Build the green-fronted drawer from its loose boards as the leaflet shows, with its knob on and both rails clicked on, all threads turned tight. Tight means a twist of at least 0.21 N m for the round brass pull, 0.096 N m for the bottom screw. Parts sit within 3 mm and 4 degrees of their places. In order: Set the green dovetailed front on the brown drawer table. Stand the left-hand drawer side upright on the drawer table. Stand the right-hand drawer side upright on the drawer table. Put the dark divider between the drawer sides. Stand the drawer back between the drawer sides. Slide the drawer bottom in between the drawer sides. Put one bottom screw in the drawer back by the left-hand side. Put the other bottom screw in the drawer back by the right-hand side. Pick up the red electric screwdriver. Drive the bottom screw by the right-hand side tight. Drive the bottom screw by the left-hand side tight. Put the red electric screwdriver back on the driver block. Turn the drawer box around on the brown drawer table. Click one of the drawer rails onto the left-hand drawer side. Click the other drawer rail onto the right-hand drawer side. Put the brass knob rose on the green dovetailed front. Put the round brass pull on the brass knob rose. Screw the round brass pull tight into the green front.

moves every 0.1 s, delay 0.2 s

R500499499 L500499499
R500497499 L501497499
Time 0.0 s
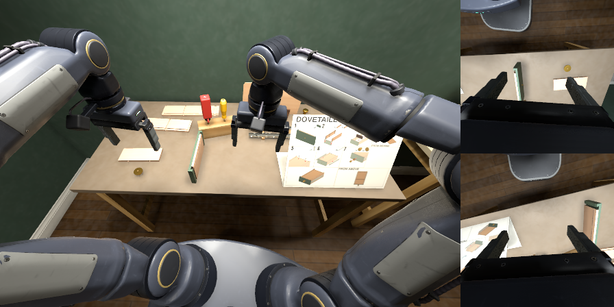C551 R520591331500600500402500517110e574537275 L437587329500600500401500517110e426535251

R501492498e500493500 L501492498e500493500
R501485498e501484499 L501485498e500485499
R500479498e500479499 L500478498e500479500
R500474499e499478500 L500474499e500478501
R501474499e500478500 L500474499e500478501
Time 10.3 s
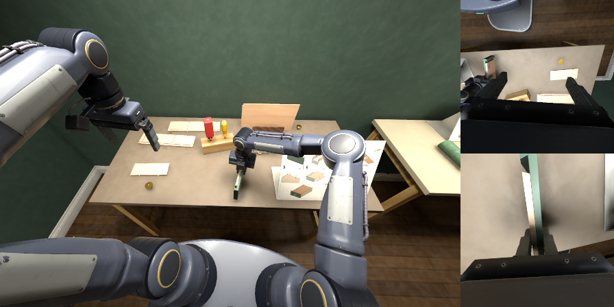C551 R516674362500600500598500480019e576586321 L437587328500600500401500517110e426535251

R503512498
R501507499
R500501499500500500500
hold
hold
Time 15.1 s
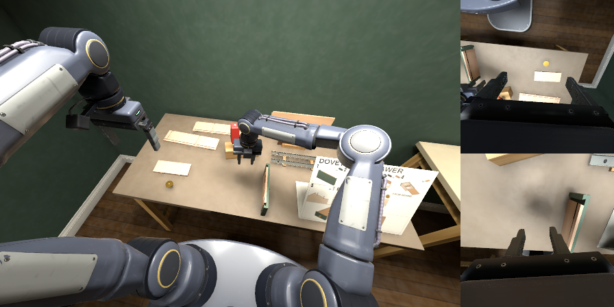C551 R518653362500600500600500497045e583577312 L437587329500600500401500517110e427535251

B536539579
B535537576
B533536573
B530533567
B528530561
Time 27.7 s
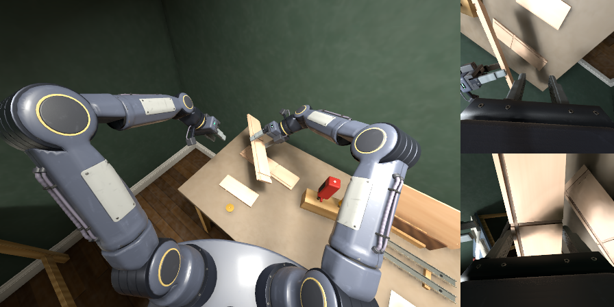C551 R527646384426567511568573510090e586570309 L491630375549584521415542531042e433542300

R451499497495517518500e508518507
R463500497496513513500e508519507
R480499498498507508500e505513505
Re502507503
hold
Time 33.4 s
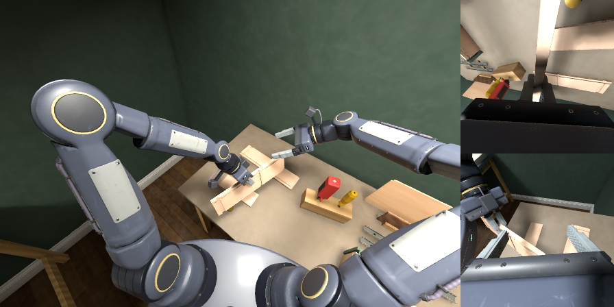C551 R545621358421558517525506597110e609557277 L523646330553585502453528584012e442542304

R521497485520480493500 L537504458507527502500
R521497485520479493500 L538504461507527501500
R521498485521480493500 L538504464507527501500
R515498489516484494500 L529503473505521501500
R507499494 L514500486503511501500
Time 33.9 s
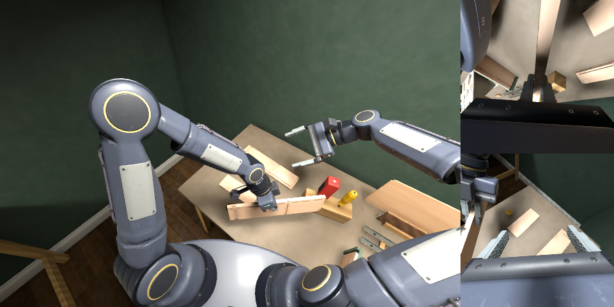C551 R557619350424564512487467594110e613558269 L544649308546588487500515599012e460543309

R500499498
R497499499500500500500
R498499499 L499499499
hold
R504499496504495499500 L508500494501506500500
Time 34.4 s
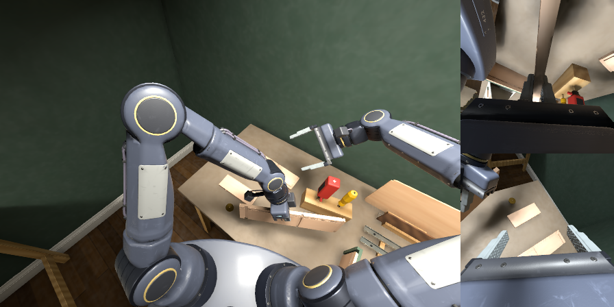C551 R561619347426566511473455585110e614558266 L551650301542589483519510598012e468545310

R512498491512487496500 L523502486504517501500
R520497487518481494500 L537504483506524502500
R522497485520479494500e509505487 L543505487507527502500
R521497485520478495500 L538504493507525501500
R521498485519477495500 L530503496505520500500
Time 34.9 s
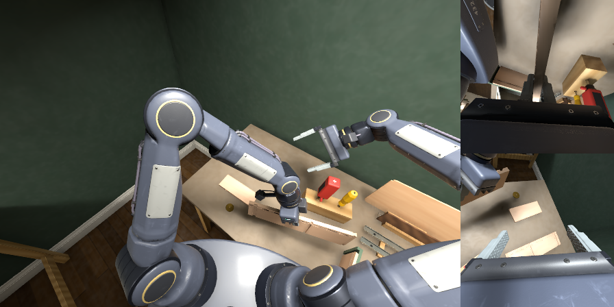C551 R566619344427568509457445572110e615558264 L561651296536591479539506592012e478549312

R520498484519477494500 L519501498503512500500
R520497484519477494500 L508499499502505500500
R521497485518477495500
R521498486518477496500
R521499485518476496500
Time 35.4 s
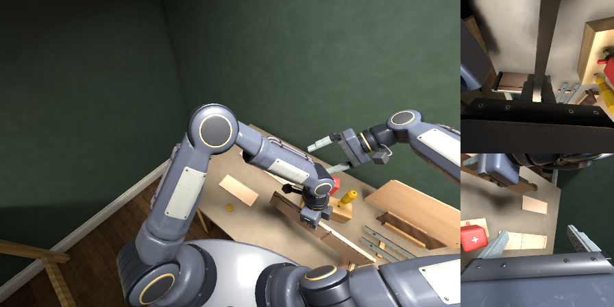C551 R579618336432573504429432520110e619561256 L574653294527593477565500576012e491558313

R521499485517476496500e509510490
R521499485517476496500e509512491 L499499499
R521500485517476496500
R521501485517475497500
R521501485517475497500
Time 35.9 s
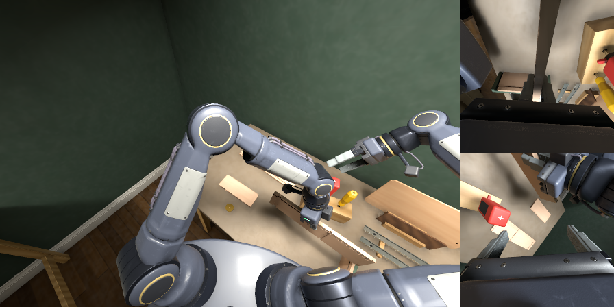C551 R589617329436576500427438472110e622564251 L574653294527593477565500576012e491558314

R521502485516475497500
R521502485516475497500
R521503486515475498500
R520504485515474498500e510517494
R520504485515474498500
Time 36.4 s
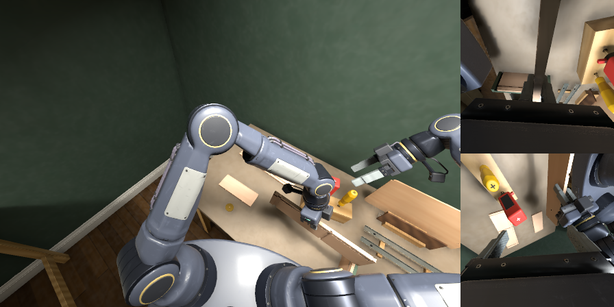C551 R602618322441580496448458426110e626569246 L574653294527593477565500576012e491557313

R521504485515474498500
R521504486514475498500
R521504486514475498500e504508493
R519504487513477498500e501502493
R515503489511481498500e499498494
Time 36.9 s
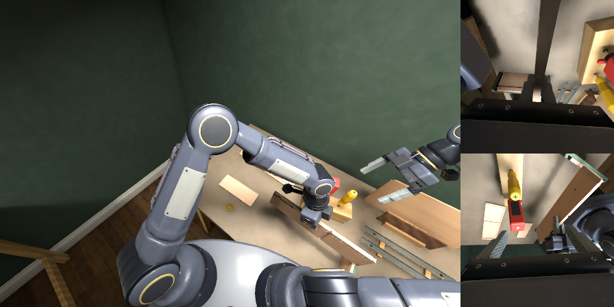C551 R613621315446584492489484402110e630577242 L574653294527593477565500576012e491557314

R509502492507488499500e498496496
R503500496503494499500
hold
R498499500500500500500
hold
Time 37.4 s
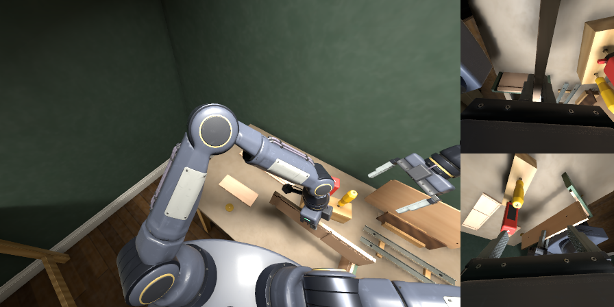C551 R621623310451587491518500402110e630577240 L574653295527593477565500576012e491558314

hold
hold
R497499499 L498498500
hold
L498498499
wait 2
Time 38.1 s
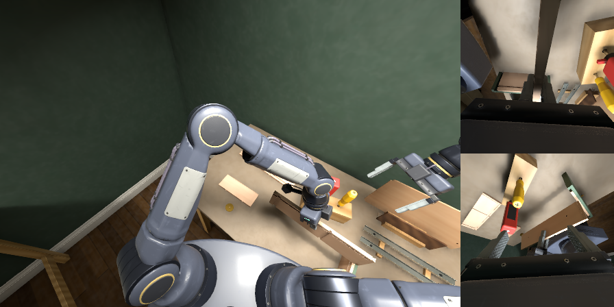C551 R620623310451586491518500402110e630577240 L574653295527593477565500576012e491557314

L504500506
L509501513
L514503520
L516504522500499499500
L512505516
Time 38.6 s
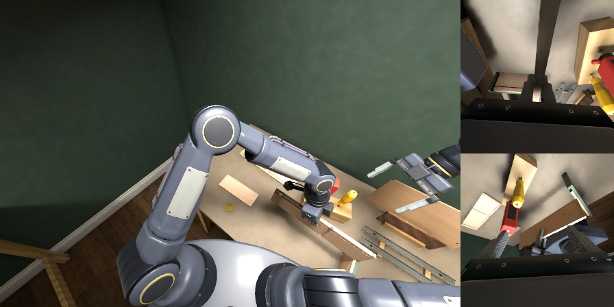C551 R620623310451586491518500402110e630577240 L577654298527593477565500576012e492559315

L505506508
L500507502
L499506500
L499506499
L499505499
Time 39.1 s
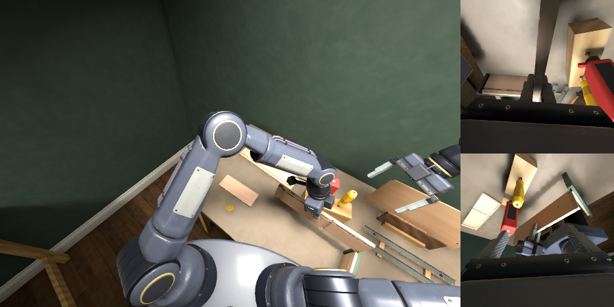C551 R620623310451586491518500402110e630576240 L581657304528593477564500577012e496565317

hold
L498500499
hold
hold
L499510499
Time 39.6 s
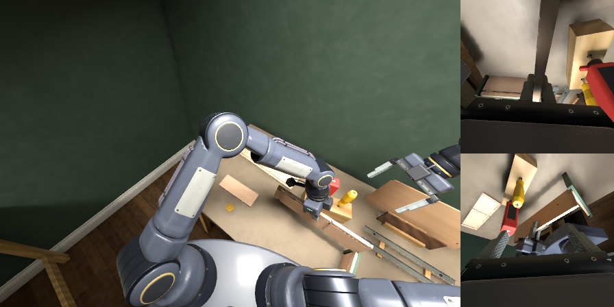C551 R620623310451586491518500402110e630576240 L581660304528593477564500577012e496566318

L499522499
R499499499 L499528499
L499528499
L499527499
L499525499
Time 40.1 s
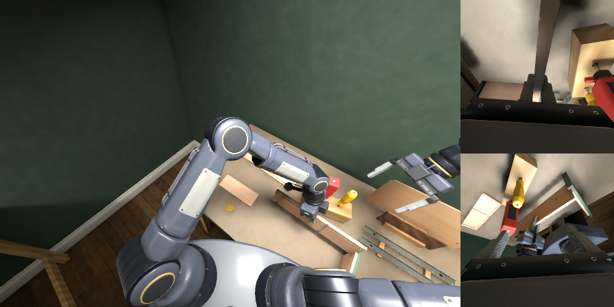C551 R620623310451586491518500402110e630577240 L581669304528593477564500577012e499570319

L499519499
L499512499
L499507499
L499505499
hold
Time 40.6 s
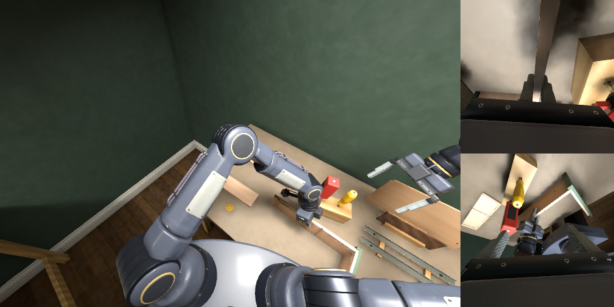C551 R620623310451586491518500402110e630576239 L582680304528593477564500577012e503577321

hold
hold
hold
L499500500500500500514
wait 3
L499499499
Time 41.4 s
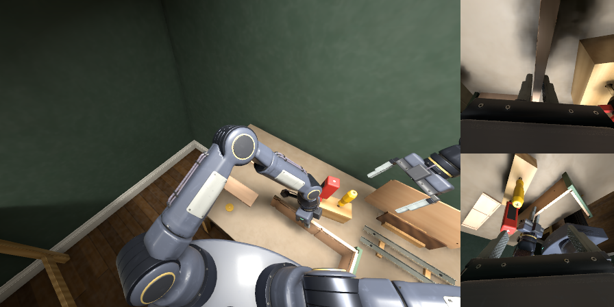C551 R620623310451586491518500402110e630576240 L582681304528593477564500577024e503578321

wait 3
R488501511500504497500 L499490499
R477502524499509495500 L498480499
R466503536498513493500 L496469500
R460505543497516491500 L491464501
R457507546497517490500e492490537 L479462503
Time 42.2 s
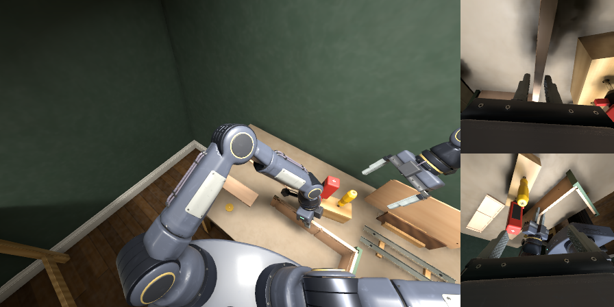C551 R616624315453588493512498401110e629575242 L581677304528593477564500577026e502576321

R458507545498517490500e491493540 L468464505
R458507545498517490500e488494544 L462464505
R457507546498517490500e484496549 L461466505
R458510546498517490500e481499551 L467472504
R459514545498517490500e478503553 L476479503
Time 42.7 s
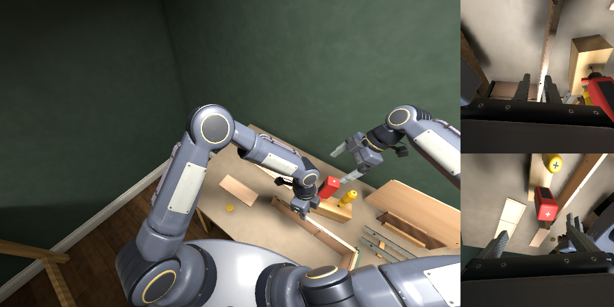C551 R595628339468595500481493402110e624570262 L570658306529593477564499577026e487561320

R461521543498516491500 L487488501
R463529541498515491500
R467537536499514492500
R470543531499512493500
R473549528499511493500e475528543
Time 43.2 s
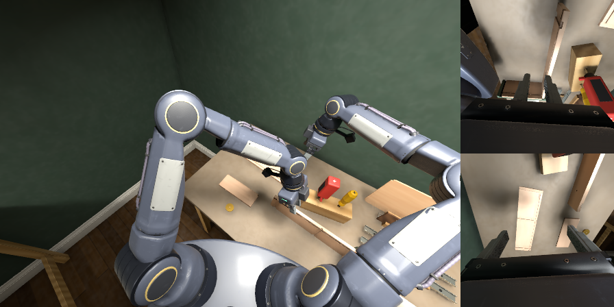C551 R574637362485599502452494412110e613572289 L560649308528593477564500577026e476554318

R477552525499509494500
R479555523499509495500
R480555521499508495500
R485552515500506496500
R491545508500503497500e487530516
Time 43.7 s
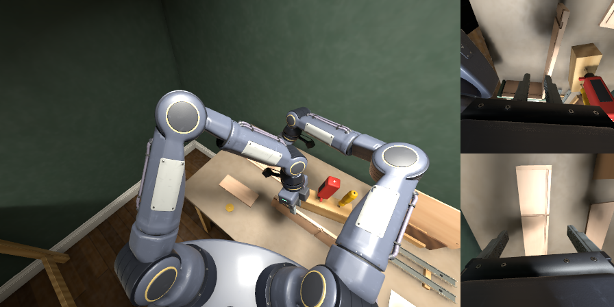C551 R561663377496600500436498423110e599585310 L560649308528593477564500577026e476554318

R497534503500502499500
R499524500
R500512500501500500500
hold
hold
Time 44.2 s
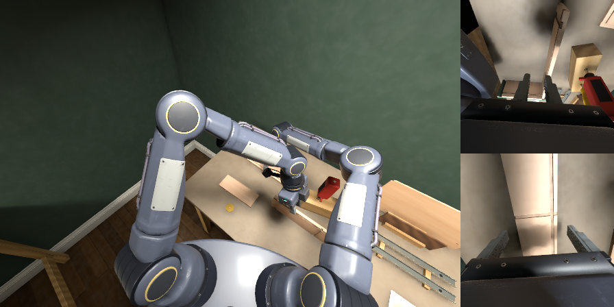C551 R557685382500600500431500427110e592599318 L560649307528593477564500577026e476555318

hold
hold
hold
R500499499 L499500500
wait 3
R500507499
R500515499
R500520499
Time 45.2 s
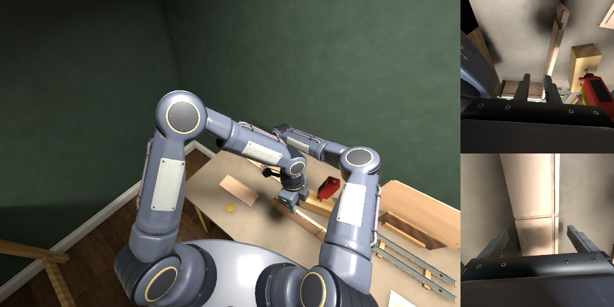C551 R557686382500600500431500427110e592599318 L560650308528593477564500577026e476555318

R500517499500499500460
R499510499500499500460
R500503499500500500460
hold
R499499499500500500460
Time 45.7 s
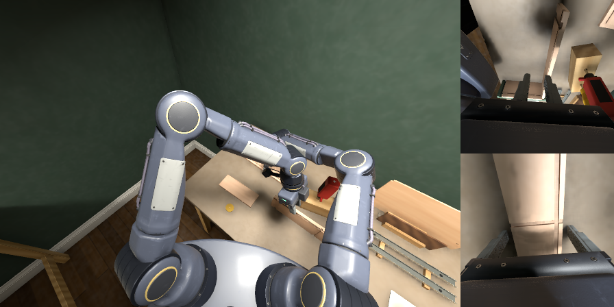C551 R557694382500600500432500427110e592603319 L560650308528593477564500577026e476555318

R499499499500500499460
R499499499500500499490
R499499499500500500490
R499499499500500500490
hold
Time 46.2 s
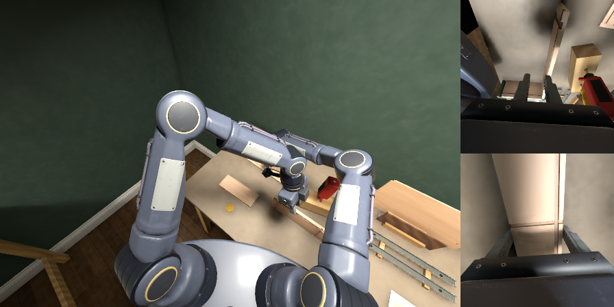C551 R557694382500600500432500427090e591603319 L560650308528593477564500577026e476555318

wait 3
R500488499
R499475499
R499461498e504480494
R498453494e506477492
R498445490
R497440487
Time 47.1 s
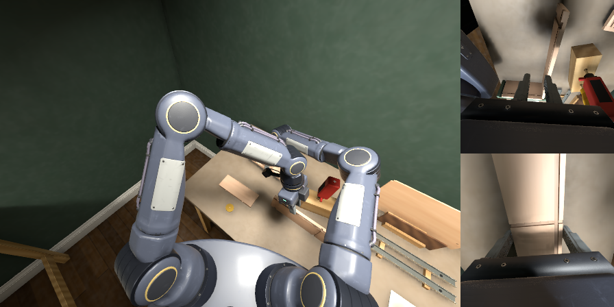C551 R557683381500600500432500427090e593595317 L560649308528593477564500577026e476555318

R496439486
R496438485
R497439485e502471484
R497439485e502474483
R497441485e499475484
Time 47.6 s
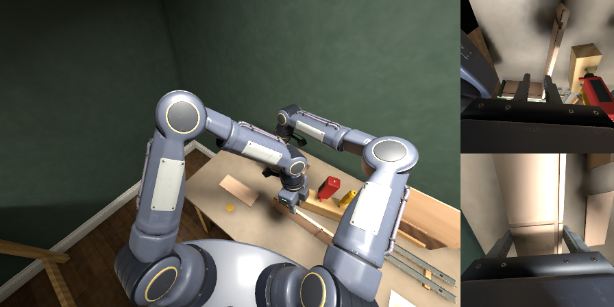C551 R556655375500600500432500427090e595579310 L560649308528593477564500577026e476555318

R496440485e496474484
R497449488e496480488
R498463491
R499479495
hold
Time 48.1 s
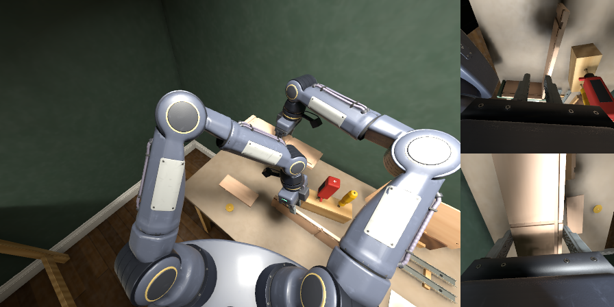C551 R554623368500600500432500427090e594564300 L560649308528593477564500577026e476555319

hold
hold
B499500499
B492500490
B479499473
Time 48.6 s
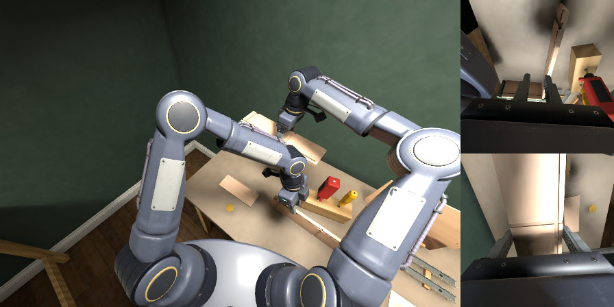C551 R554620367500600499432500427090e594564300 L560650308528593477564500577026e476555318

B465499456
B455499444
B452499439
B455499442
B461500450
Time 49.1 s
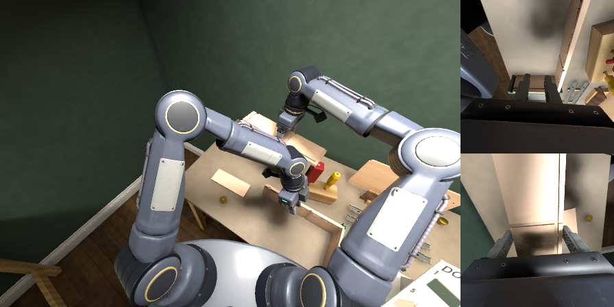C551 R554620366500600500432500427090e594563299 L560649307528593477564500577026e476554318

B475500467
B488500484
hold
hold
hold
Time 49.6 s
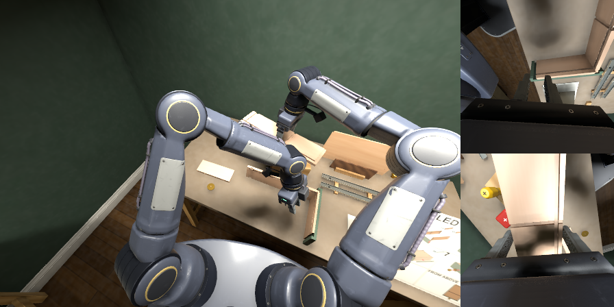C551 R554620368500600500432500427090e594564302 L560649309528593477564500577026e476555320

hold
R498507490497501503500 L491497491505501495516
R498519484493503507500 L483496486510502490500
R498529477490504511500 L477494487515503485500
R497532473489505513500 L475492493518503482500
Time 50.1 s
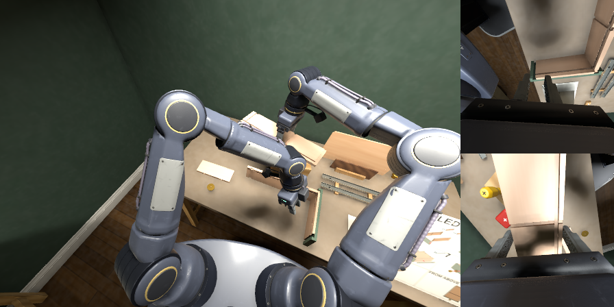C551 R554622366498600498431497427090e595564300 L559649307530593479564496576026e474553317

R497535471488505513500 L474491505519504481500
R497534471488505513500e523524497 L476490516520504481500
R498528476490504511500 L478489527520504481500
R499520482493503508500 L480488533519504480500
R499511489496501505500 L481488543519504480500
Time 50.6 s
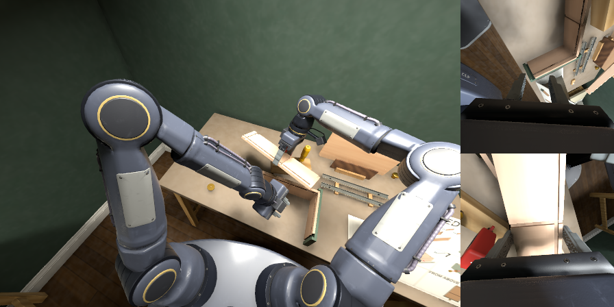C551 R553639353476595479429468437090e606573298 L546646307558581505561453564042e461538300

L483488550519504481500
L486489555517503484500
R499498500 L489490556514502486500
L493493548511502489500
L495495534508501492500
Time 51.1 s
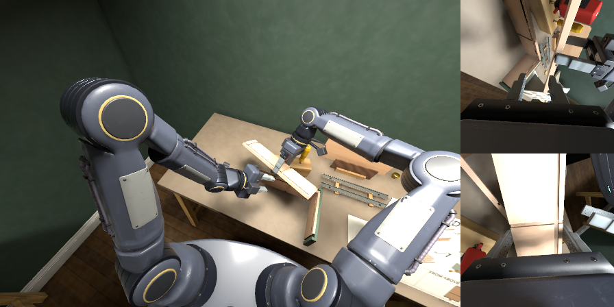C551 R553645348468591473431458441090e610577297 L537640331582553522542418538042e457539301

L497496519
hold
hold
hold
L508503502
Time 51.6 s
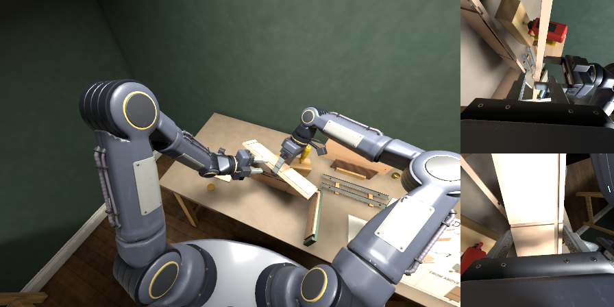C551 R553645348468591473431458441090e610577296 L535637346588540526533409527042e455544310

L516506504501500500500
L522509505
L524509505
L522509505
L517507504500500500460
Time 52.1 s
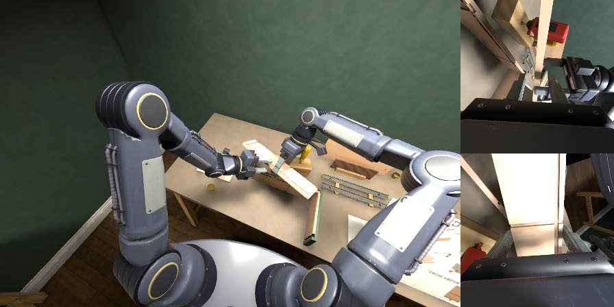C551 R553645348468591473431458441090e610577297 L541640348588539526533409527042e460546313

L509504502500499500460
L503501500500499500460
L499499499
hold
L499499499500500500468
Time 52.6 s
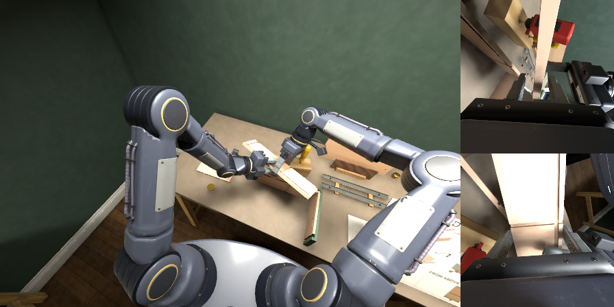C551 R553645348468591473431458441090e610577296 L549643350588539527532409527042e467550316

hold
hold
R499499499
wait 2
R499499499500501500520
hold
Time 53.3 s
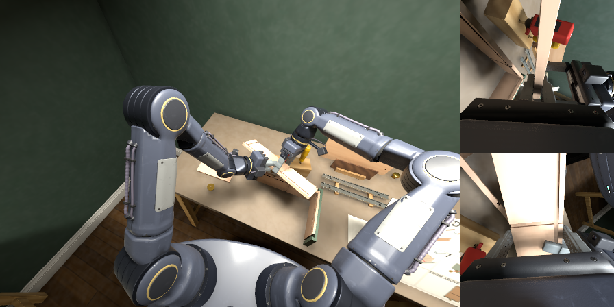C551 R553645348467591473431458441090e610577297 L549643350588539527532409527012e467550316

L499499499500500500500
hold
hold
hold
R502494501
